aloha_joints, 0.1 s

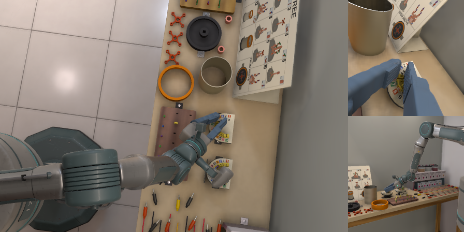R joints -14 68 92 132 44 10, 705 301 68, 54 66 -52, 81 -57 11, 11. Torso joints 381. Base. Camera 559 135 1301, 0 13 -99, 99 13 1
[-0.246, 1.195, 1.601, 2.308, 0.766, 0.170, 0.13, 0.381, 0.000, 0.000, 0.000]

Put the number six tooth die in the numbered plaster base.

[-0.247, 1.194, 1.602, 2.308, 0.761, 0.168, 0.10, 0.380, 0.000, 0.000, 0.000]
